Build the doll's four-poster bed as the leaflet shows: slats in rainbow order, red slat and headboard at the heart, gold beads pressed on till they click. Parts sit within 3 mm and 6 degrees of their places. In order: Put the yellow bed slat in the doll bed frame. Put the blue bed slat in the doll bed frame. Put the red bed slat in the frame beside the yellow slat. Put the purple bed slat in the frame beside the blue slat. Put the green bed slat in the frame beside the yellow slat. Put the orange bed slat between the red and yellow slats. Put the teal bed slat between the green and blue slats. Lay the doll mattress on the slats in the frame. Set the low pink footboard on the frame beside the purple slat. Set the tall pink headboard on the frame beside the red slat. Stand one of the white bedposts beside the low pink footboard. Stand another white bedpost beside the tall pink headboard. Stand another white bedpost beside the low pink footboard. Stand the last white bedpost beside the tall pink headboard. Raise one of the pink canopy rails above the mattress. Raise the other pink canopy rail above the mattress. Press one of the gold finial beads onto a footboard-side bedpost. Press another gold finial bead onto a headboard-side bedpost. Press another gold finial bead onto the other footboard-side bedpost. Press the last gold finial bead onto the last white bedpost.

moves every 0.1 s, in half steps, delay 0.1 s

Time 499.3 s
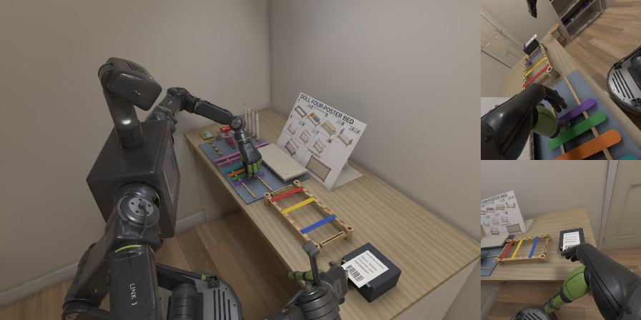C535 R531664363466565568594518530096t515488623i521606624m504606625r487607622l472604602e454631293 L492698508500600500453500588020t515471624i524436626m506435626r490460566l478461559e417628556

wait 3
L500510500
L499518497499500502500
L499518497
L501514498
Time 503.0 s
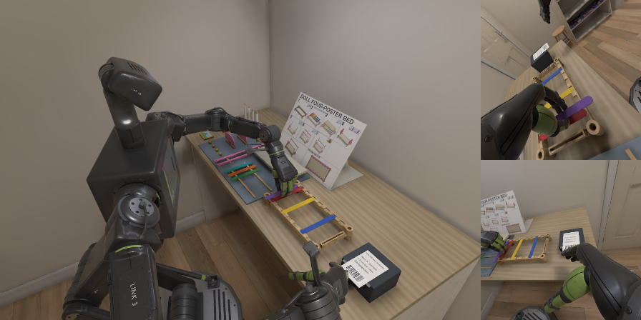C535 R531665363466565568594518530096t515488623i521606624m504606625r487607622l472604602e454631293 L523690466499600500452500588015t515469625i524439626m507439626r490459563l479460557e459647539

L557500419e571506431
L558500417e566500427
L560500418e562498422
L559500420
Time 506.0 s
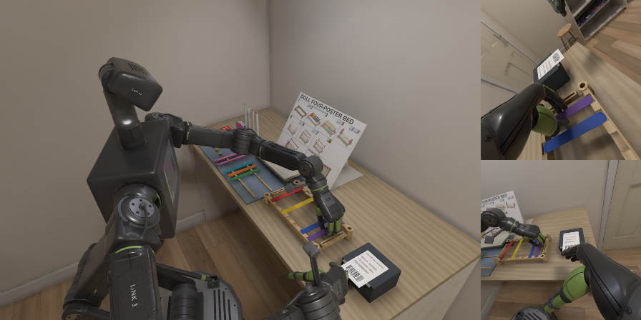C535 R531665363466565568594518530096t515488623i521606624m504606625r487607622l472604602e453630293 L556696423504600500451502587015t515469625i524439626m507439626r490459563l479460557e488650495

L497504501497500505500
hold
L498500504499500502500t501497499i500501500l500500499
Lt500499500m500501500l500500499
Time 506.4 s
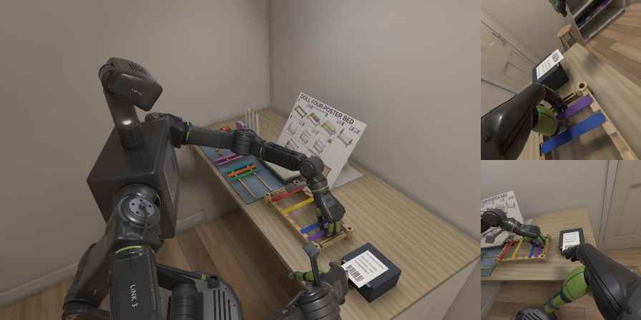C535 R531665363466565568594518530096t515488623i521606624m504606625r487607622l472604602e453630293 L555697422501600499451502587015t515469625i524439626m507439626r490459563l479460557e488650494

Lt500501500i500499500m500499500l500500501
Lt500503500i500497500m500497500l500500501
Lt500505500i500495500m500495500
Lt500504500
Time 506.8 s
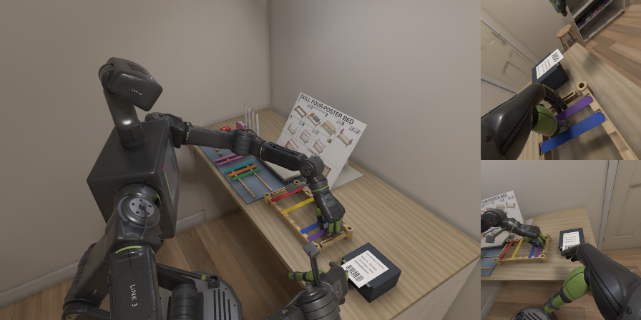C535 R531665363466565568594518530096t515488623i521606624m504606625r487607622l472604602e453630293 L555697423501600499451502587018t515471625i524437626m507438625r490459563l479460557e488650494

Lt500502500
Lm500496501
Lm500495501
Lt500502500
Lm500494501
hold
Lm500494501
L498494499m501494502
L499474502t500503500m501494502
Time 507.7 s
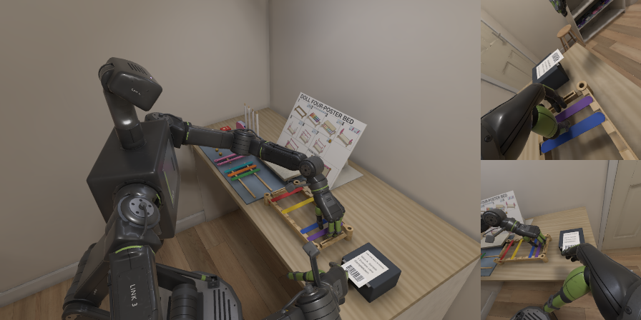C535 R531665363466565568594518530096t515488623i521606624m504606625r487607622l472604602e453631293 L555697423501600499451502587023t515473625i524434626m506435625r490459563l479460557e488650494

L495454504m501495502
L480450528t500499500m500501500r500500501
L460460553i500502499m499503499r500501503l500501502e485486567
L446480575t500495499i499503499m499504498r500501502l500500501
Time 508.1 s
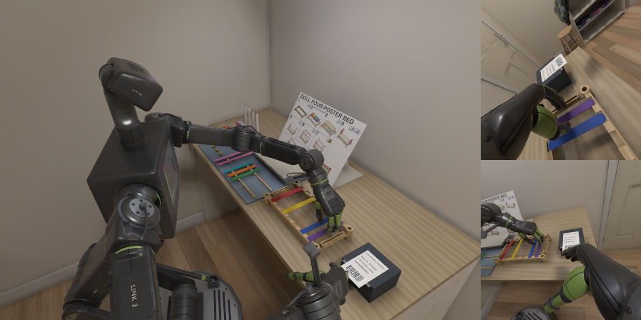C535 R531665363466565568594518530096t515488623i521606624m504606625r487607622l472604602e453630293 L554690425501600499451502587028t515476625i524434626m507430627r490459563l479460557e488648498

L439494585t500496500i500501500m499504499r500500502l500500502
L437502589t500497499i500501500r499500500l501500500
L436504590m500501500r500500499l501500499
L434504589t500499500i500499500m500501500r500500501l500500501
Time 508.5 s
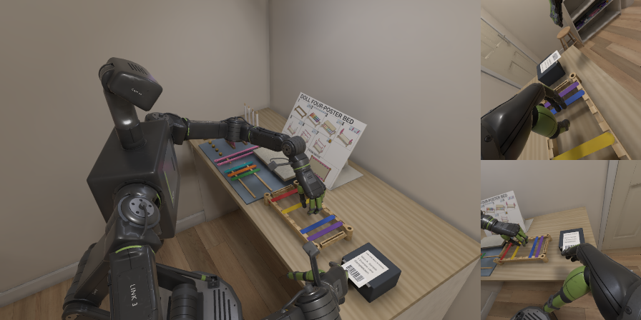C535 R531665363466565568594518530096t515488623i521606624m504606625r487607622l472604602e453631293 L541687442502600499451502587020t515471624i524436626m506435625r490460565l479461559e479648518

L436504590499502502500t500500501i500499500r500500501l500500501
L436504590
L436504590e423480568
L434504589
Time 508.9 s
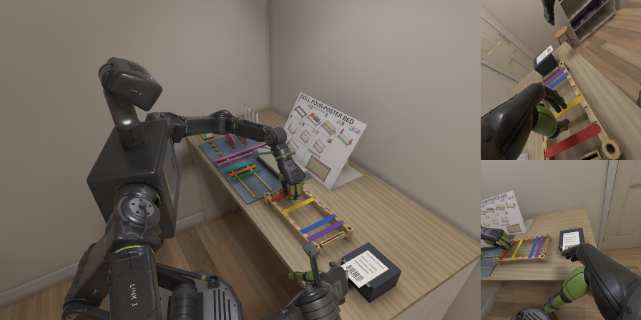C535 R531665363466565568594518530096t515488623i521606624m504606625r487607622l472604602e453631293 L527688462502600499452502588020t515471625i524436625m506435625r490460566l479461560e463648535

L434504589
L436504590501502503500
L436504590
L435504588
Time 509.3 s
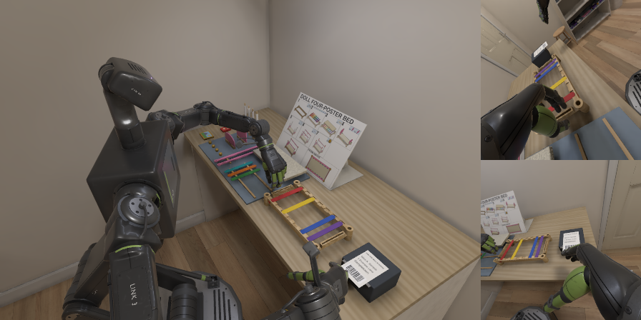C535 R531665363466565568594518530096t515488623i521606624m504606625r487607622l472604602e453631293 L513689482501600499452501588020t515471625i524436625m506435625r490460566l479461560e443642548

L436502590
L436502590
L435504588
L440512579
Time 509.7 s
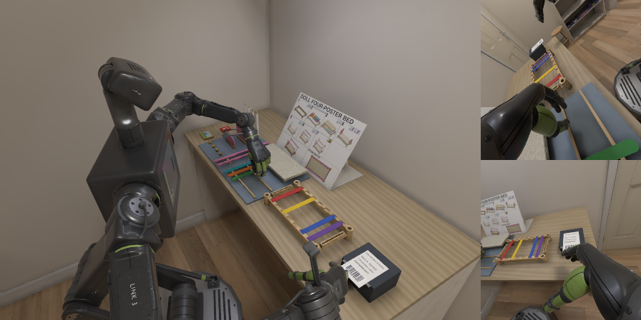C535 R531665363466565568594518530096t515488623i521606624m504606625r487607622l472604602e454631293 L499690501501600499453501588020t515471625i524435625m506435625r490460566l479461560e423631555

L448522572
L467534546
L485540519502502501500
L495528504
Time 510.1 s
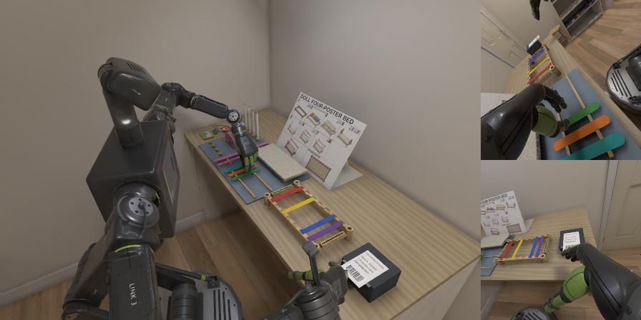C535 R530664363466565568594518530096t515488623i521606624m504606625r487607622l472604602e454631293 L489695516501600499452502588020t515471625i524435625m506436625r490460566l479461560e412622556

hold
L500498500
hold
hold
hold
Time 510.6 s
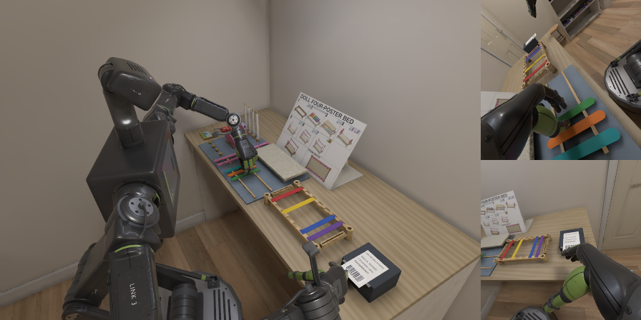C535 R531664363466565568594518530096t515488623i521606624m504606625r487607622l472604602e454631293 L488699516500600500453501588020t515471625i524435625m506436625r490460566l479461560e413623556

L501498498
hold
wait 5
L500508496500498500500
L501518494
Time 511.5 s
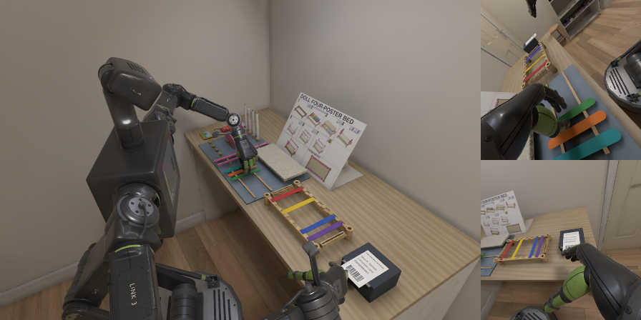C535 R531664363466565568594518530096t515488623i521606624m504606625r487607622l472604602e454631293 L488698516500600500453501588020t515471625i524435625m506436625r490460566l479461560e413623556

L500518496
L499514497
L498512499
L498510499
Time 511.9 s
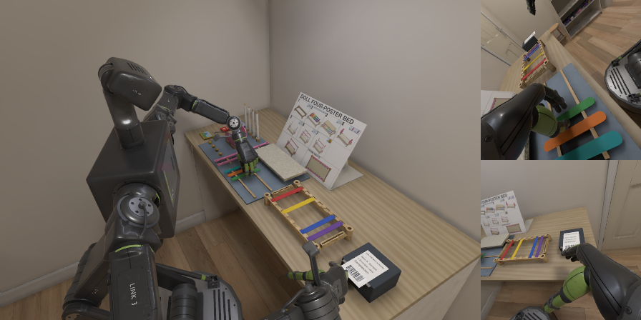C535 R531664363466565568594518530096t515488623i521606624m504606625r487607622l472604602e454631293 L489702515500600500452501588020t515471625i524435625m506436625r490460566l479461560e414625556

L498506499
hold
hold
Lt500494500i500505500m500505500
hold
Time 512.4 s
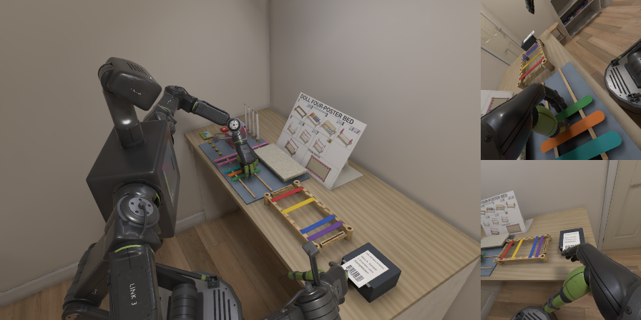C535 R531664363466565568594518530096t515488623i521606624m504606625r487607622l472604602e454631293 L488704515500600500453501588020t515470625i524435625m506436625r490460566l479461560e415626556

Lt500493499i500505500m500505500
Lt500496499i500501500m500501500
Lt500494498i499502499m500501499r500500498l500500498
hold
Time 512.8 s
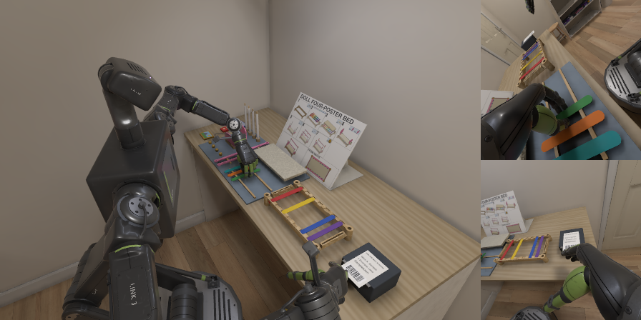C535 R531664363466565568594518530096t515488623i521606624m504606625r487607622l472604602e454631293 L488704515500600500453500588015t515469625i524438626m506438626r490460566l479461560e414625556

Lr500500497l500500498
Lr500499498l500500498
hold
hold
L500476500
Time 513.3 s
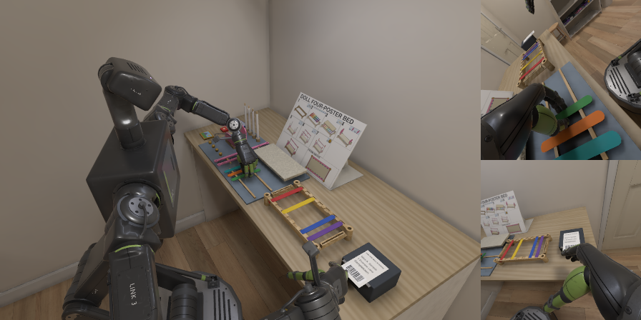C535 R531664363466565568594518530096t515488623i521606624m504606625r487607622l472604602e454631293 L488704515500600500453501588015t515468625i524438626m506438625r490459563l478461557e415626556

L501450498
L507430490
L518424480
L538450455499500502500
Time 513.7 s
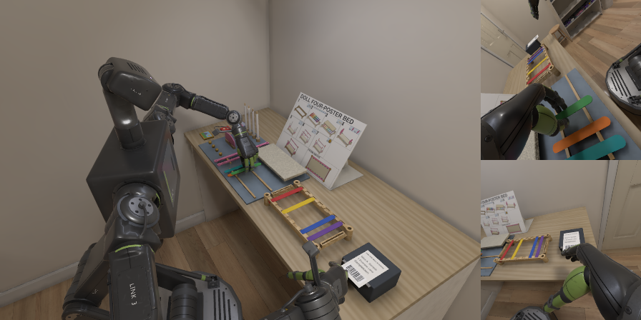C535 R531664363466565568594518530096t515488623i521606624m504606625r487607622l472604602e454631293 L489695514501600500453501588015t515468625i524438626m506438625r490459563l478461557e413623556

L557482428
L567498418e583560490
L568502416
L567502418
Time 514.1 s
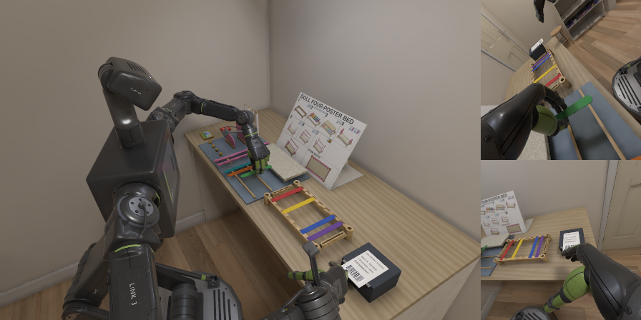C535 R531664363466565568594518530096t515488623i521606624m504606625r487607622l472604602e454630293 L502689499499600499453500588015t515468625i524438626m506438625r490459563l478461557e425632555

L565504417
L562502418
L562502418
L564502419
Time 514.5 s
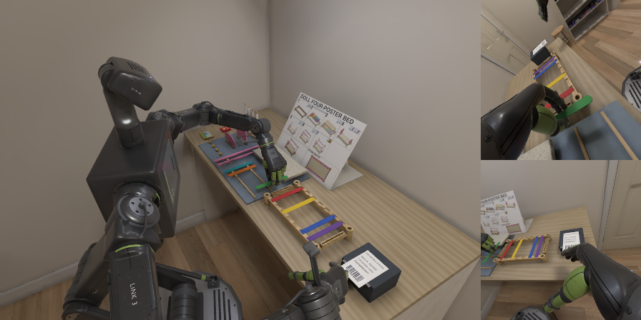C535 R531665363466565568594518530096t515488623i521606624m504606625r487607622l472604602e454630293 L515690483499600499453500588015t515468625i524438626m506438625r490459563l478461557e445643547

L563502420t501496499m500503499e581518446
L562502418
L561502419
L559502423
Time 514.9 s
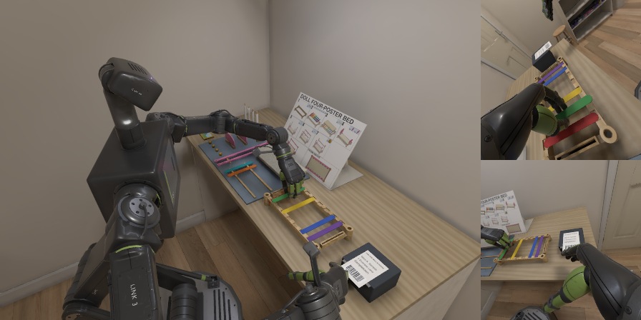C535 R531665363466565568594518530096t515488623i521606624m504606625r487607622l472604602e453631293 L531691462499600499453500588015t515468625i524438626m506438625r490459563l478461557e464648534

L555502432
L541510449
L523516469
L508512489
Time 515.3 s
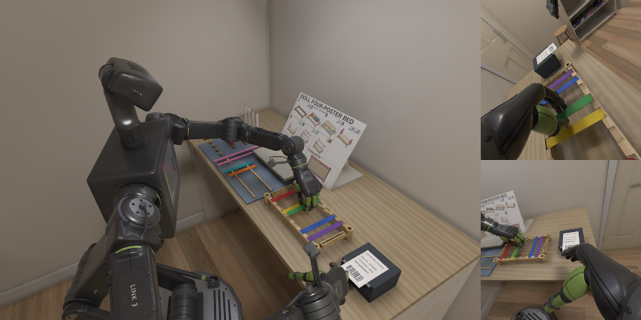C535 R531665363466565568594518530096t515488623i521606624m504606625r487607622l472604602e453631293 L542693448499600499453500588015t515468625i524438626m506438625r490459563l478461557e476650520

hold
L498498504499498497500
hold
L497498501
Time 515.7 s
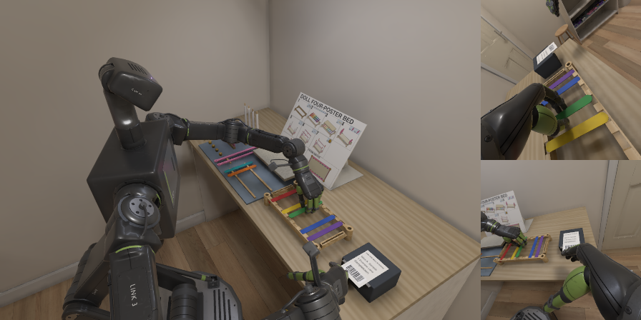C535 R531665363466565568594518530096t515488623i521606624m504606625r487607622l472604602e453631293 L543694447500600499452501588015t515468625i524438626m506438625r490459563l478461557e477651518

hold
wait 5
L498498504
L497498505
hold
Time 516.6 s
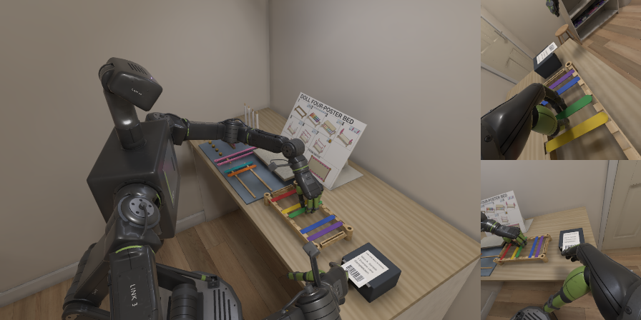C535 R531665363466565568594518530096t515488623i521606624m504606625r487607622l472604602e453631293 L543694447500600499452501588015t515468625i524438626m506438625r490459563l478461557e477651519

L497498501
hold
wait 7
L496502503501502494500
L495506502499504488500
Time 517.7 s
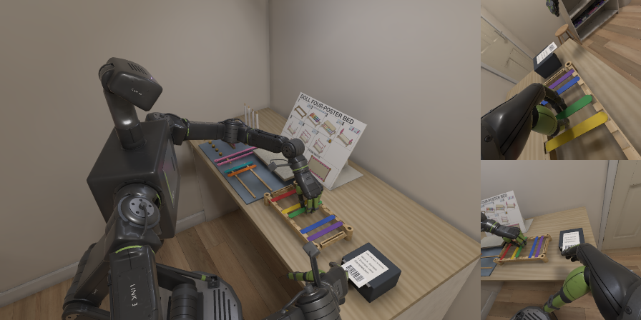C535 R531665363466565568594518530096t515488623i521606624m504606625r487607622l472604602e453631293 L543694447500600499452501588015t515468625i524438626m506438625r490459563l478461557e477651519

L495508502
L497504501499502497500
L496502500
L495502497
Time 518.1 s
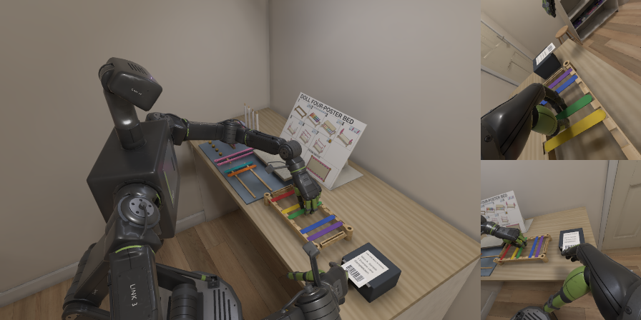C535 R531665363466565568594518530096t515488623i521606624m504606625r487607622l472604602e453631293 L542696448505600499454503589015t515468625i524438626m506438625r490459563l478461557e475653520

L497502501498500504500
L499504502497500505500
hold
L497500501497500501500t500497499i500501499m500501499
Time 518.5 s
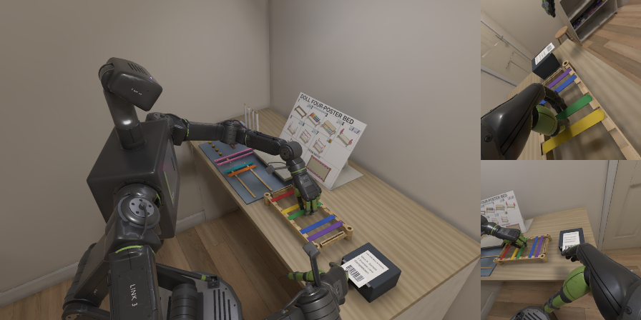C535 R531665363466565568594518530096t515488623i521606624m504606625r487607622l472604602e453631293 L542697447503600498454503589015t515468625i524438626m506438625r490459563l478461557e475653519

Lt500499500i500501500m500501500
Lt500501500i500499500m500499500
Lt500503500i500497500m500497500
Lt500504500i500496500m500496500
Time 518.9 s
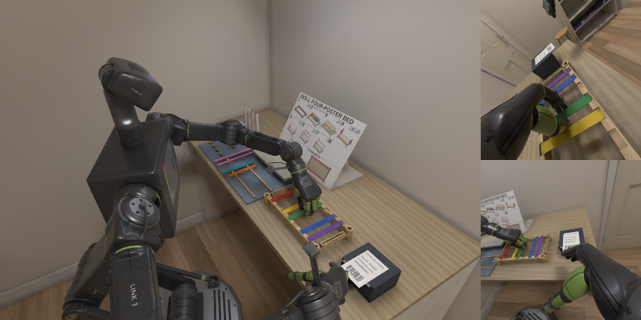C535 R531665363466565568594518530096t515488623i521606624m504606625r487607622l472604602e453631293 L542697447503600497454504589016t515469625i524438626m506438625r490459563l478461557e475653520

hold
Lr500500502l500500501
Ll500500502
hold
hold
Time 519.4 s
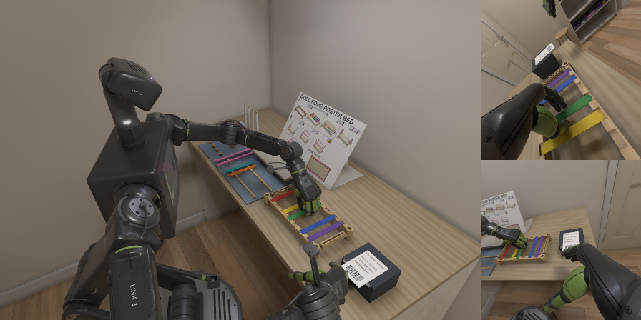C535 R531665363466565568594518530096t515488623i521606624m504606625r487607622l472604602e453631293 L542697447503600497454504589023t515472625i524434626m506434625r490459564l478461558e475653520

L499472502t500501500
L496450507t500499500i500502500m500502500
L478452529502500501500
L458466553r500501501l501500501e467478553
